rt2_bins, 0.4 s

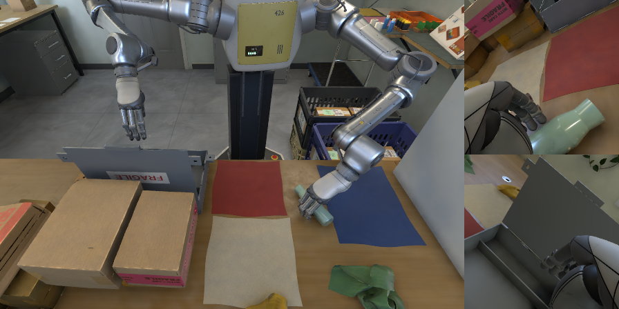R 385 -469 218, 0 1 -100, 100 0 0, 104, tips 9 -10 133, 25 112 135, 7 113 135, -11 113 131. L 655 53 24, 0 0 -100, -30 95 0, 67, tips 12 -9 134, 25 -93 135, 6 -93 135, -11 -94 131. Base. Camera 1056 -273 682, -72 10 -69, 15 99 -1

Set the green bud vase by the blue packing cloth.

0 128 128 128 128 128 128 0 128 128 128 128 128 128 128 128 128 128 128 128 128 128 128 128 128 128 141 129 119 128 128 138 128 128 138 128 128 138 128 128 128 128
